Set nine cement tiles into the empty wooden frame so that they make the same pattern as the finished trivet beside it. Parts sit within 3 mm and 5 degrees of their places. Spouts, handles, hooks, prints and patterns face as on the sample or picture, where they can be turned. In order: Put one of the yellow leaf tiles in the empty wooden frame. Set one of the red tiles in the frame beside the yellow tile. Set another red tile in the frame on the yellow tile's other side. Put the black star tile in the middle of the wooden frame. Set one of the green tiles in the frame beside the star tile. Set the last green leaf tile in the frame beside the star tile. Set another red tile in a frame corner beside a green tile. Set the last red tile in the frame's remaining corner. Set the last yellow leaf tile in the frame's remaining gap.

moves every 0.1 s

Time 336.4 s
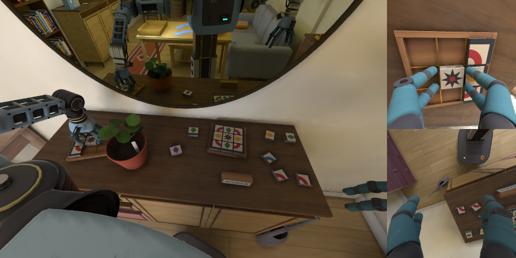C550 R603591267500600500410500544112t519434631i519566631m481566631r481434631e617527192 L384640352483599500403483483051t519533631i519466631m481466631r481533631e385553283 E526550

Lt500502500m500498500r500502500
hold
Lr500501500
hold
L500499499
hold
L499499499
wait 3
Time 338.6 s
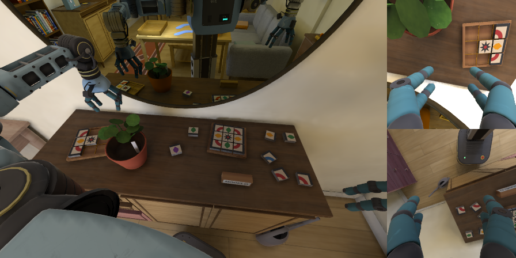C550 R603591267500600500410500544112t519434631i519566631m481566631r481434631e617526192 L417603369499600500401499490064t519540631i519460631m481460631r481540631e390553295 E526550

L578496520500505499500
L579499516500505500500
L580499511501505500500e534500539
L581499507501504499500e537499537
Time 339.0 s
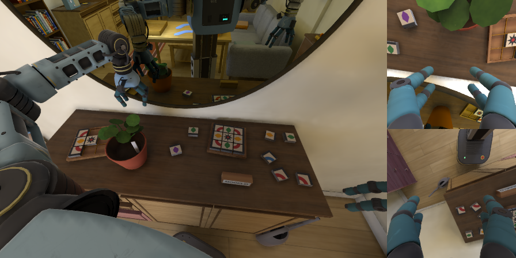C550 R603591267500600500410500544112t519434631i519566631m481566631r481434631e617527192 L443603374499600500400499495064t519540631i519460631m481460631r481540631e400554309 E526550

L581499502501504499500e539499534
L581500498500505499500e542500532
L581501493500505499500e544501530
L580505489500505499500e545502526
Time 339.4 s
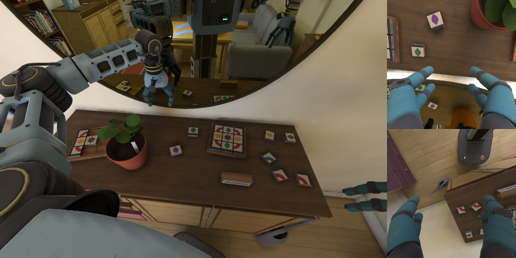C550 R603591267500600500410500544112t519434631i519566631m481566631r481434631e617527192 L470604374499600500400499500064t519540631i519460631m481460631r481540631e414553319 E526550

L578516485500504499500e546504523
L575529483501504499500
L564544482501504499500
L551556484
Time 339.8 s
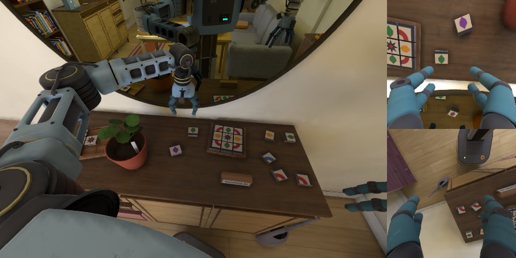C550 R603591267500600500410500544112t519434631i519566631m481566631r481434631e616527192 L493614369499600500400499505064t519540631i519460631m481460631r481540631e428556326 E526550

L533561488500502499500
L518559492
L507547496
L501534498
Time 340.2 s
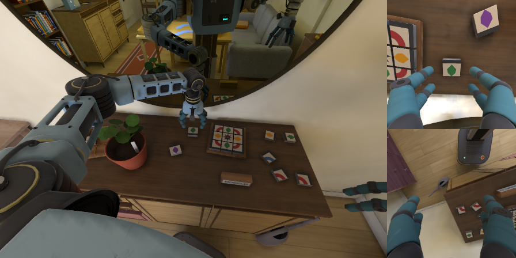C550 R603591267500600500410500544112t519434631i519566631m481566631r481434631e616527191 L500632367500600500400500506064t519540631i519460631m481460631r481540631e435563327 E526550

L499519499
hold
hold
hold
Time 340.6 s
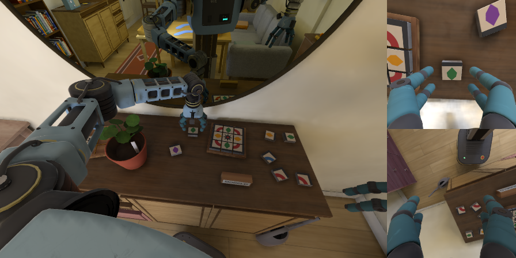C550 R603591267500600500410500544112t519434631i519566631m481566631r481434631e616527192 L500635367500600500400500506064t519540631i519460631m481460631r481540631e436565327 E526550

hold
hold
hold
L498500499
hold
L498500499
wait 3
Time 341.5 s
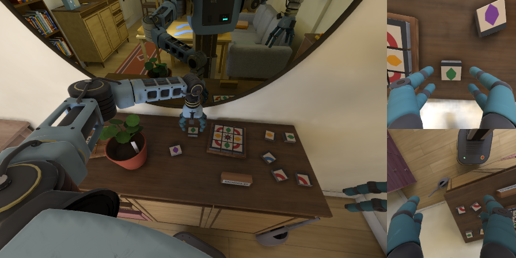C550 R603591267500600500410500544112t519434631i519566631m481566631r481434631e616527192 L500635367500600500400500506064t519540631i519460631m481460631r481540631e436565327 E526550

L499509499500501500500t500495500i500505500m500505500r500495500
L499519499
L499524499t500495500i500505500m500505500r500495500
L500522500t500495500i500505500m500505500r500495500
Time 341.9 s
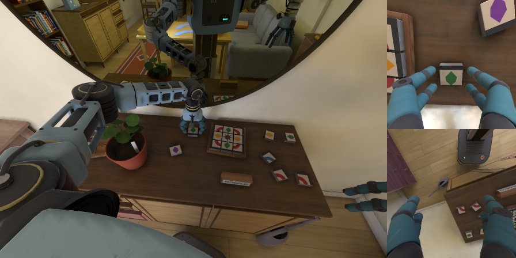C550 R603591267500600500410500544112t519434631i519566631m481566631r481434631e616527192 L500641367500600500400500507054t519535631i519464631m481464631r481536631e437567327 E526550

L499514500t500495500i500505500m500505500r500495500
L499507499t500495500i500505500m500505500r500495500
Lt500495500i500505500m500505500r500495500
Lt500495500i500505500m500505500r500495500
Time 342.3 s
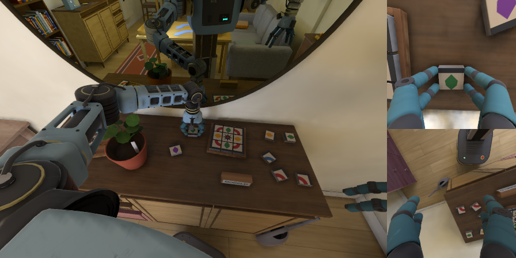C550 R603591267500600500410500544112t519434631i519566631m481566631r481434631e616527192 L500644367500600500400500507044t519530631i519469631m481469631r481531631e437569327 E526550

Lt500501500i500501500m500501500r500495500
Lt500498499i500505499m500505499r500496499
Lt500493499i500512498m500511498r500490498
Lt500488498i500518496m500518496r500484496
Lr500483496
hold
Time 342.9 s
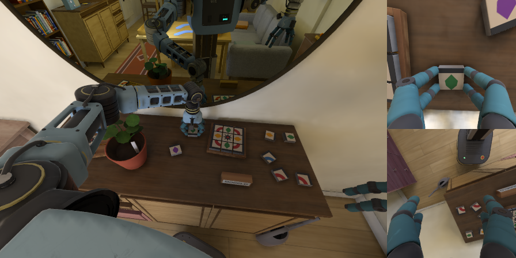C550 R603591267500600500410500544112t519434631i519566631m481566631r481434631e616527192 L500644367500600500400500507042t519528631i519470631m481471631r481529631e437569327 E526550

hold
L500493499
L499485499
L496469500500502500500
L490454501500507501500
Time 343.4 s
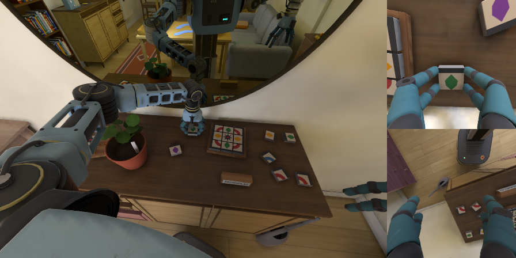C550 R603591267500600500410500544112t519434631i519566631m481566631r481434631e616527191 L499640367500600500400500507042t519528631i519470631m481471631r481529631e436567327 E526550

L477440504500516501500
L462433506499527502500
L446432508498537502500
L434437509497545502500
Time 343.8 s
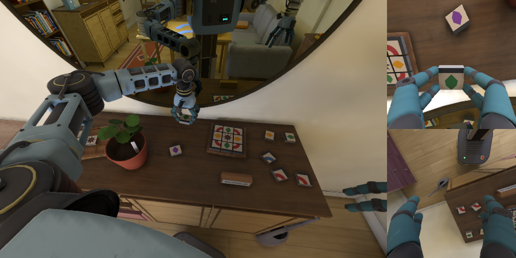C550 R603591267500600500410500544112t519434631i519566631m481566631r481434631e616527191 L489620369499600500405499532042t519528631i519470631m481471631r481529631e427559325 E526550

L424447508496552503500
L418458507495557503500
L413472506495561503500
L410484504494563502500
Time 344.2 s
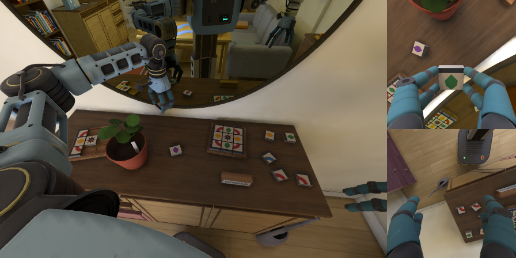C550 R603591267500600500410500544112t519434631i519566631m481566631r481434631e617527192 L464605372495600497440499580042t519528631i519470631m481471631r481529631e413554319 E526550

L408493502493564502500
L407497500493564502500
L408499498492564501500
L408500495492564501500
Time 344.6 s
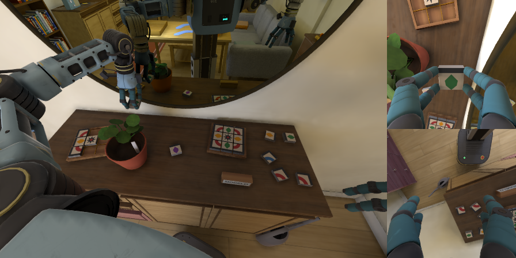C550 R603591267500600500410500544112t519434631i519566631m481566631r481434631e617527192 L435603373492599495508506599042t519528631i519470631m481471631r481529631e401553309 E526550

L408501492491564500500
L409504489491563500500
L410514486490562500500
L415527483490559500500
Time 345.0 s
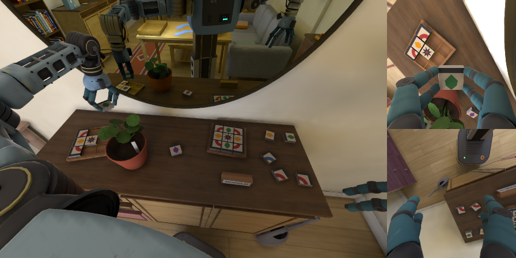C550 R603591267500600500410500544112t519434631i519566631m481566631r481434631e617527192 L406605370488599492571514569042t519528631i519470631m481471631r481529631e394553300 E526550

L425543483491552500500
L438555485493543499500
L457560488495530500500
L474558492497518500500
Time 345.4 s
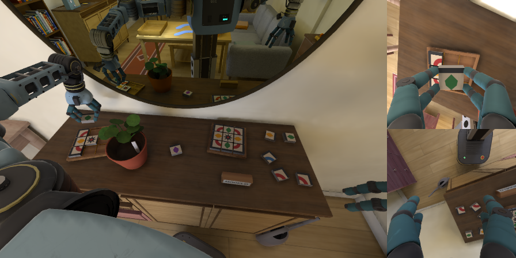C550 R603591267500600500410500544112t519434631i519566631m481566631r481434631e617527192 L384621366485598490595518524042t519528631i519470631m481471631r481529631e391554296 E526550

L488547495499509501500
L495534497
L498519498
hold
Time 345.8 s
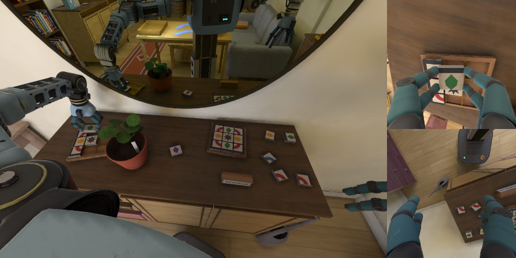C550 R603591267500600500410500544112t519434631i519566631m481566631r481434631e617527192 L381634365483598490597518516042t519528631i519470631m481471631r481529631e392556297 E526550

hold
hold
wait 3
L502498498
hold
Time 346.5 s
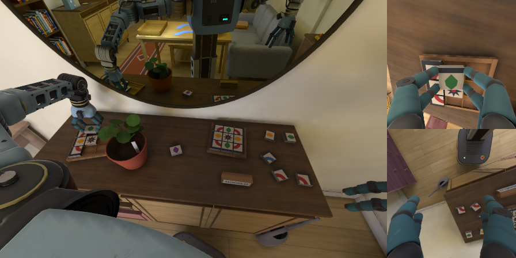C550 R603591267500600500410500544112t519434631i519566631m481566631r481434631e617527192 L381635365483598490597519516042t519528631i519470631m481471631r481529631e392556297 E526550

hold
hold
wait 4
L501505499
L501511499500501500500
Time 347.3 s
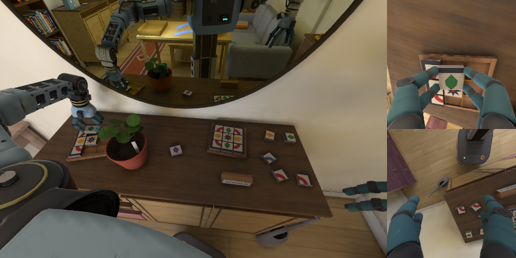C550 R603591267500600500410500544112t519434631i519566631m481566631r481434631e617527192 L381635365483598490597518516042t519528631i519470631m481471631r481529631e392556298 E526550

L501513499
L501511499
L500507499
L500504499
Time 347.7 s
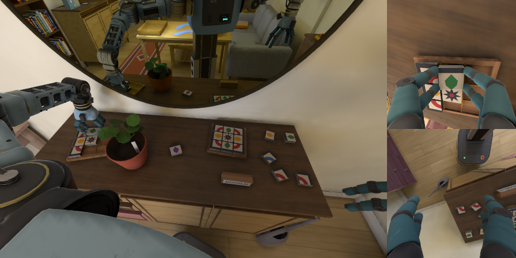C550 R603591267500600500410500544112t519434631i519566631m481566631r481434631e617527192 L382639365483598490597518516042t519528631i519470631m481471631r481529631e393557299 E526550

L501501500
L502500501
L502500500502500501500
L501500499504500501500
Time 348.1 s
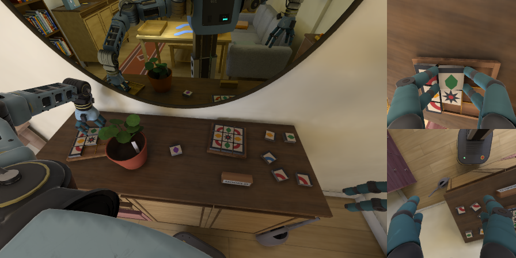C550 R603591267500600500410500544112t519434631i519566631m481566631r481434631e617527192 L382640365483598491597519516042t519528631i519470631m481471631r481529631e393557299 E526550

hold
L501499498
hold
hold
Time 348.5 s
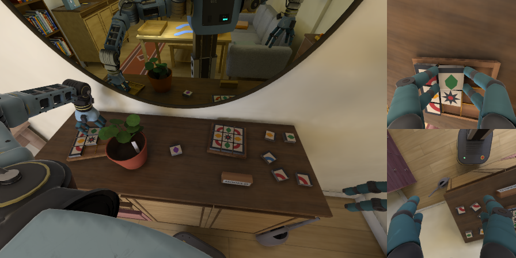C550 R603591267500600500410500544112t519434631i519566631m481566631r481434631e617527192 L382640365482598494597519516042t519528631i519470631m481471631r481529631e392557298 E526550

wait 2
Lt500495499i500509498m500509498r500492498
L501498499t500501500i500501500m500501500r500501500
Lt500502500i500498500m500498500r500502500
L501497500t500504500i500496500m500496500r500504500
Lt500504500i500496500m500495500r500504500
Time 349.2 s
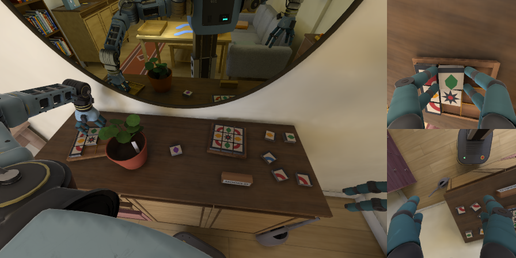C550 R603591267500600500410500544112t519434631i519566631m481566631r481434631e617527192 L382640365482598493597519516047t519531631i519468631m481468631r481531631e392557298 E526550

L500498499
Lt500502500m500498500
hold
Lt500501500r500501500
hold
L500496499t500506500i500495500m500495500r500506500
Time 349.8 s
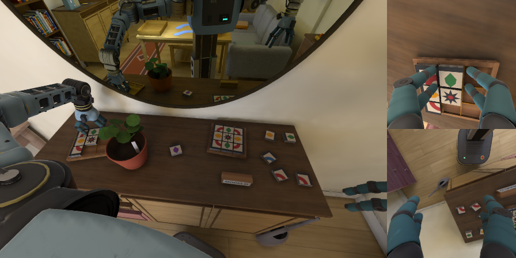C550 R603591267500600500410500544112t519434631i519566631m481566631r481434631e617527192 L382639365482598493597519516053t519535631i519465631m481465631r481535631e392557298 E526550

L501491499
L502480499501500498500
L505467499502500494500
L515452501504500490500
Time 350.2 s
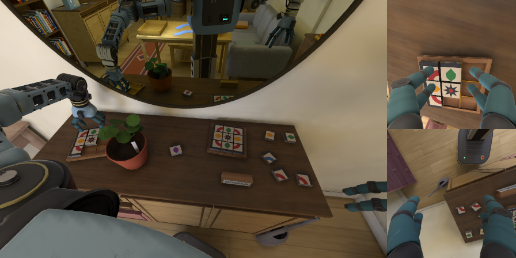C550 R603591267500600500410500544112t519434631i519566631m481566631r481434631e617527192 L383633365486599495597515517063t519540631i519461631m481461631r481540631e391555296 E526550

L528440502505500488500
L542433503504500488500
L554431502503500490500
L562432500
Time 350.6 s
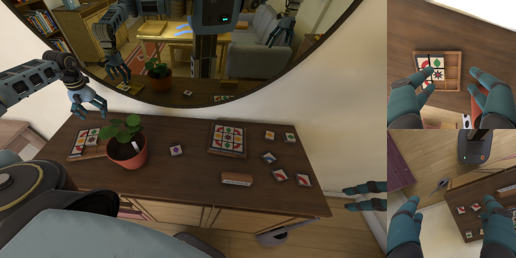C550 R603591267500600500410500544112t519434631i519566631m481566631r481434631e617527192 L397612367498600500599502517063t519540631i519461631m481460631r481540631e388552291 E526550

L566434497
L568437493500500498500
L571441488
L574447482
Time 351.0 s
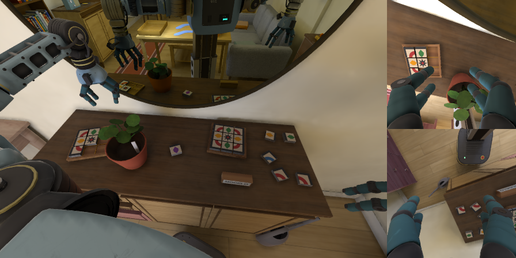C550 R603591267500600500410500544112t519434631i519566631m481566631r481434631e617527192 L419591365500600501599500517063t519540631i519461631m481460631r481540631e390551294 E526550

L577454476
L577464471
L574476466
L563486467e515498519
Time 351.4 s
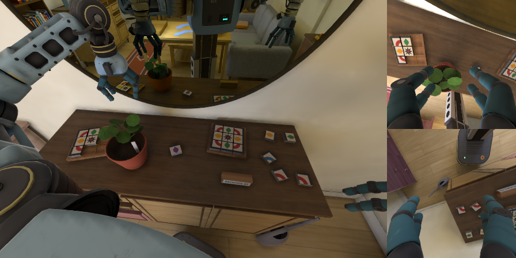C550 R603591267500600500410500544112t519434631i519566631m481566631r481434631e617527192 L443580356499600501599500517063t519540631i519461631m481460631r481540631e394551302 E526550

L547493472e512498514
L529497481e508497508
L515499489
hold
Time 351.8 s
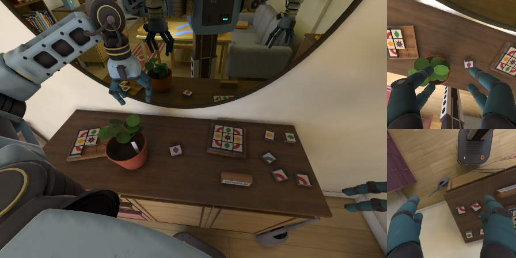C550 R603591267500600500410500544112t519434631i519566631m481566631r481434631e617527192 L453579350500600500599500517063t519540631i519461631m481460631r481540631e397551305 E526550

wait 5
L499500499
hold
hold
B502496495
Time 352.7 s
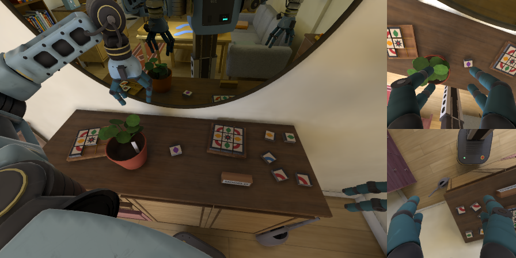C550 R603591267500600500410500544112t519434631i519566631m481566631r481434631e617527192 L453580350500600500599500517063t519540631i519461631m481460631r481540631e397551305 E526550

B507485483
B513470467
B517460456
B518457453
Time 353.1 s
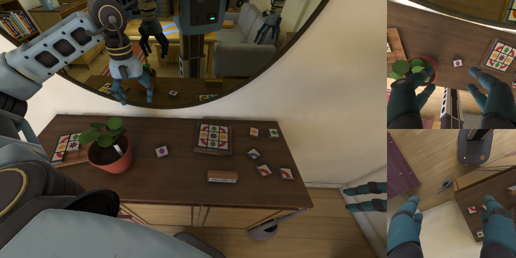C550 R605590267500600500410500544112t519434631i519566631m481566631r481434631e620527191 L455580350501600500599499517063t519540631i519461631m481460631r481540631e400551305 E526550

B516463459
B511477474
B505490488
B507489485
